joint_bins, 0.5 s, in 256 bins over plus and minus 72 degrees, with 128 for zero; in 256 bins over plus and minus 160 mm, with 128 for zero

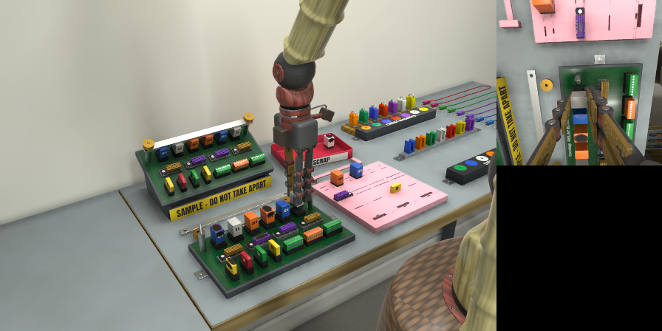R joints 1 8 38 100 0 34 -89, 521 -10 76, -1 0 -100, -100 3 1, 26. Torso joints 258. Base. Camera -160 514 589, 77 -45 -46, -53 -84 -6

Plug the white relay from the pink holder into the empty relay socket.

128 128 128 128 128 128 128 31 128 128 128 128
